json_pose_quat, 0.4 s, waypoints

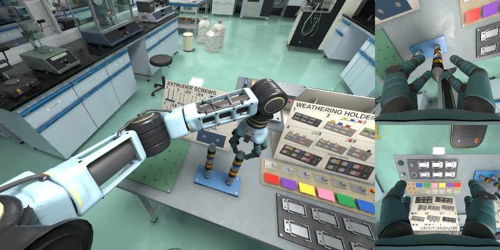R 360 -427 432, 0 0 -100, 0 100 0, 112, tips 19 -66 131, 19 66 131, -19 66 131, -19 -66 131. L 484 -60 245, 0 0 -100, -30 -95 0, 45, tips 19 31 131, 19 -31 131, -19 -18 132, -19 19 133. Base. Head 19 46. Camera 130 23 686, 66 23 -72, 32 -95 0
{"right": {"position": [0.360, -0.427, 0.432], "rotation": [0.001, 0.000, -1.000, -0.001], "gripper": 0.112, "thumb": [0.019, -0.066, 0.131], "index": [0.019, 0.066, 0.131], "middle": [-0.019, 0.066, 0.131], "ring": [-0.019, -0.066, 0.131]}, "left": {"position": [0.484, -0.060, 0.245], "rotation": [0.000, 0.988, -0.153, -0.001], "gripper": 0.045, "thumb": [0.019, 0.031, 0.131], "index": [0.019, -0.031, 0.131], "middle": [-0.019, -0.018, 0.132], "ring": [-0.019, 0.019, 0.133]}, "base": [0.000, 0.000, 0.000], "head": [0.329, 0.801]}

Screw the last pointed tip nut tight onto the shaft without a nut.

{"right": {"position": [0.359, -0.427, 0.432]}, "left": {"position": [0.470, -0.073, 0.244], "rotation": [0.002, 0.779, -0.627, 0.001], "index": [0.019, -0.030, 0.131], "middle": [-0.019, -0.005, 0.128], "ring": [-0.019, 0.006, 0.128]}}
